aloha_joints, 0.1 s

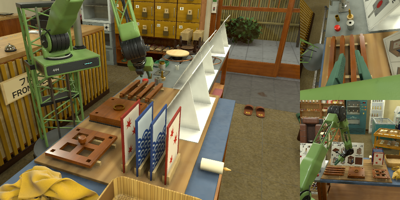R joints -7 42 116 46 56 19, 673 220 116, -39 55 -74, 77 63 7, 29. Torso joints 657. Base. Camera 1645 -513 566, -71 56 -43, 61 79 1
[-0.124, 0.727, 2.022, 0.798, 0.973, 0.323, 0.28, 0.657, 0.000, 0.000, 0.000]

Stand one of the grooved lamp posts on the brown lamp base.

[-0.113, 0.770, 2.041, 0.916, 0.995, 0.348, 0.28, 0.657, 0.000, 0.000, 0.000]
